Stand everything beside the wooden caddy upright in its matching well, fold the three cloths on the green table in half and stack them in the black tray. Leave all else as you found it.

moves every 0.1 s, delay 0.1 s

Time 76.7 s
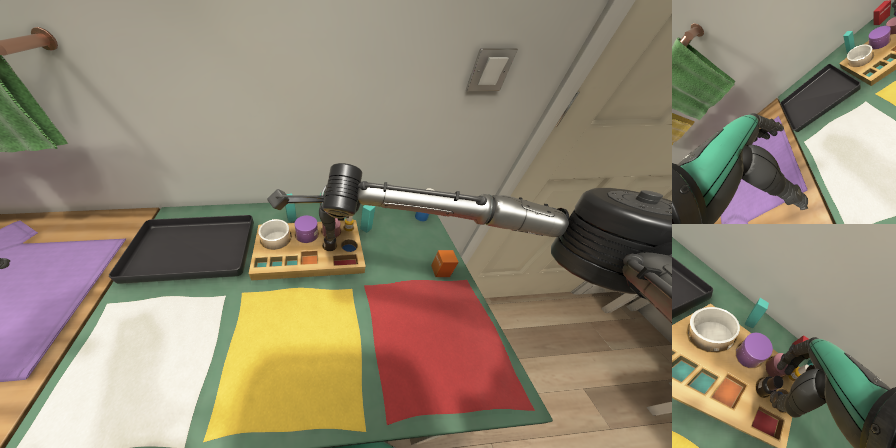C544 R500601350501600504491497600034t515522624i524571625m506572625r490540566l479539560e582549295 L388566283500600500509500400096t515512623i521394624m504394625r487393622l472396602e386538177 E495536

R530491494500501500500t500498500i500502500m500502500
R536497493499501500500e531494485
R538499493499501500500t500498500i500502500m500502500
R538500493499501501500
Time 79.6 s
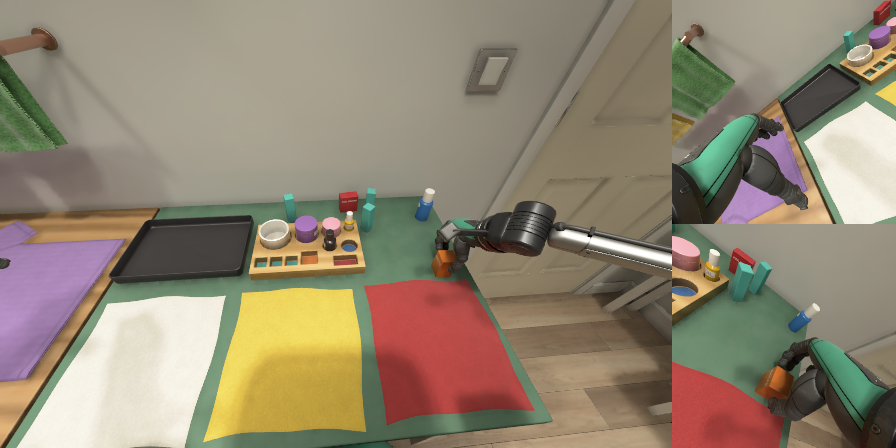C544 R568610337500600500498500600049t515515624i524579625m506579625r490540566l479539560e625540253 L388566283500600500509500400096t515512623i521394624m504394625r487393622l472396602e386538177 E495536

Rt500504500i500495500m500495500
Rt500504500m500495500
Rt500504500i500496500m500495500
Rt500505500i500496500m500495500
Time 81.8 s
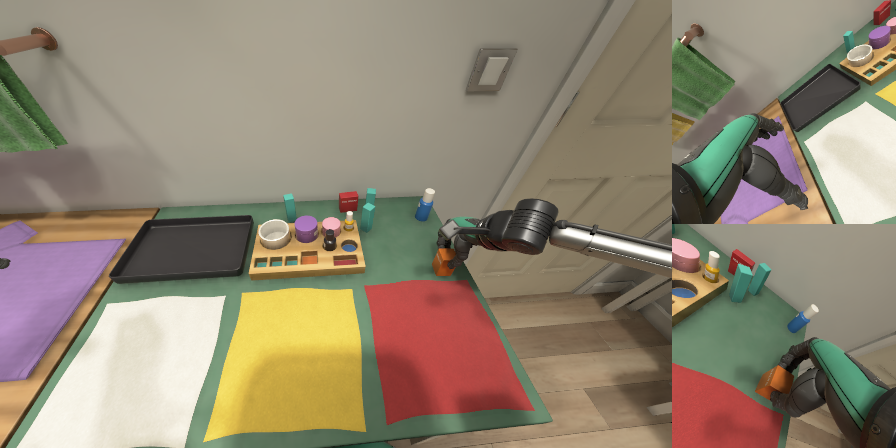C544 R568608337500600500498500600031t515523624i523569625m506569625r490542556l478542551e625540252 L388566283500600500509500400096t515512623i521394624m504394625r487393622l472396602e386538177 E495536

R498476500
R489476500
R479480500500499500500
R469487500
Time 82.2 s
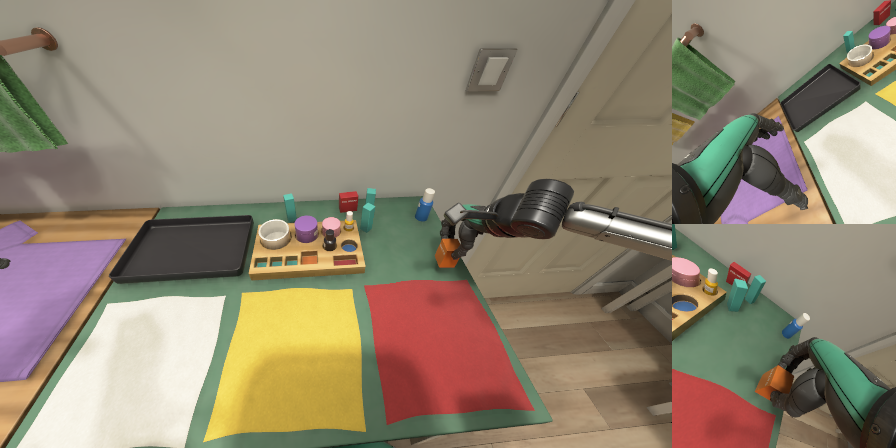C544 R566600337500600500498500600031t515523624i523569625m506569625r490543556l478542551e625539252 L388566283500600500509500400096t515512623i521394624m504394625r487393622l472396602e386538177 E495536

R465495501500499500500e491502524
R462499500500499500500e487504528
R462499501501498500500
R461499500
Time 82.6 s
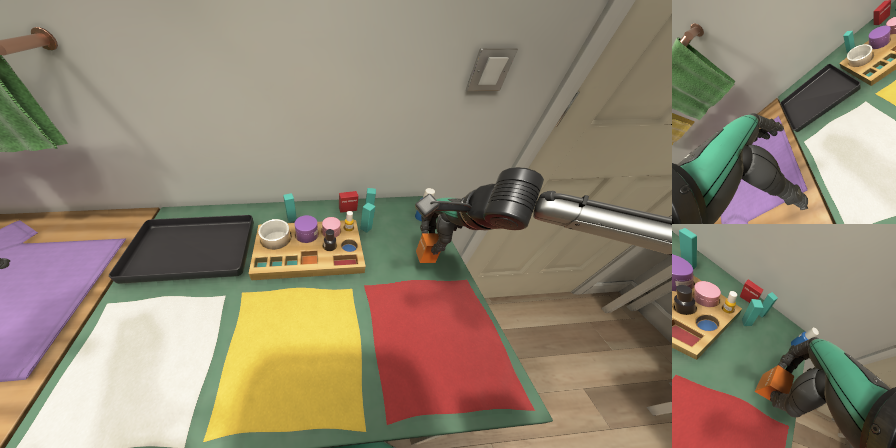C544 R551596337500600500496500600031t515523624i523569625m506569625r490543556l478542551e620541264 L388566283500600500509500400096t515512623i521394624m504394625r487393622l472396602e386538177 E495536

R462500500
R462500500500498501500
R462499501
R463499501501498500500
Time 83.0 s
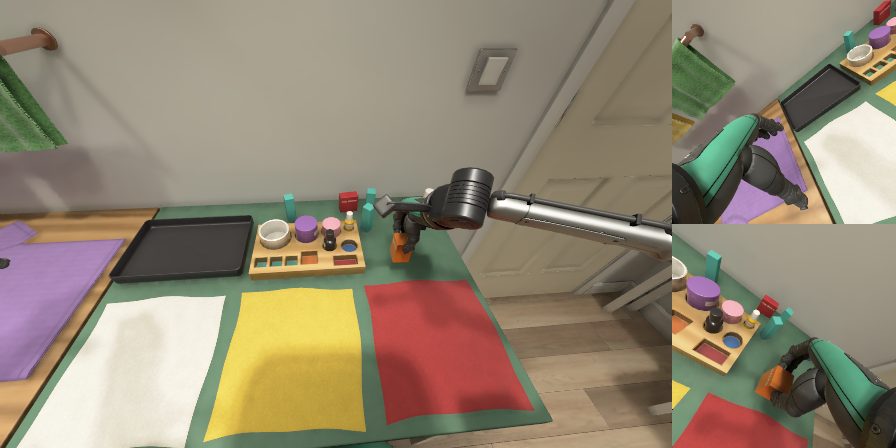C544 R536597337499600501494499600031t515523624i523569625m506569625r490543556l478542551e612544274 L388566283500600500509500400096t515512623i521394624m504394625r487393622l472396602e386538177 E495536

R462499500e475504526
R462499500501499500500e474503525
R462498501500499501500e473503524
R463500500500498501500e472506521
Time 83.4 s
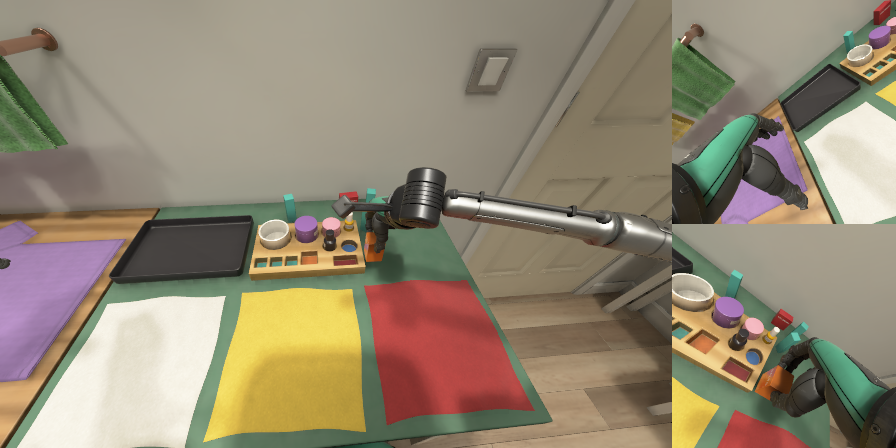C544 R522597338499600501493498600031t515523624i523569625m506569625r490543556l478542551e604546282 L388566283500600500509500400096t515512623i521394624m504394625r487393622l472396602e386538177 E495536

R462499501e471505520
R462499501501499500500e469504519
R462499502501499500500e467503518
R463499503e468502516
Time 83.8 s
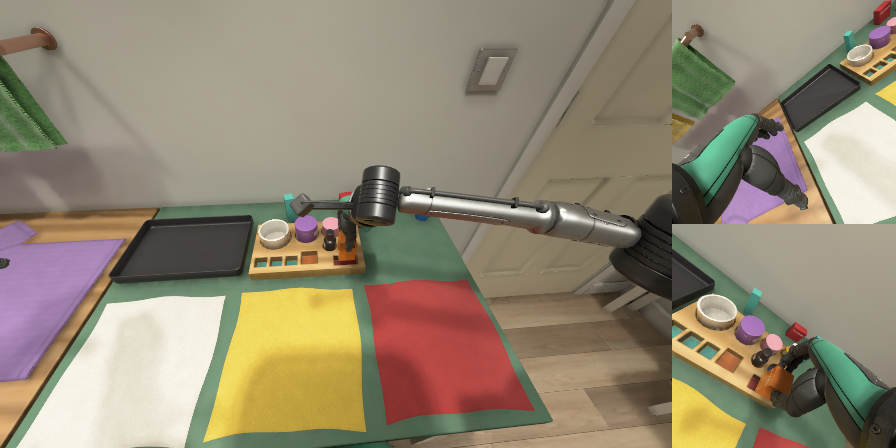C544 R507597338498600501491499600031t515523624i523569625m506569625r490543556l478542551e593547290 L388566283500600500509500400096t515512623i521394624m504394625r487393622l472396602e386538177 E495536

R465499505500499500500
R469500506
R473501507
R480505505
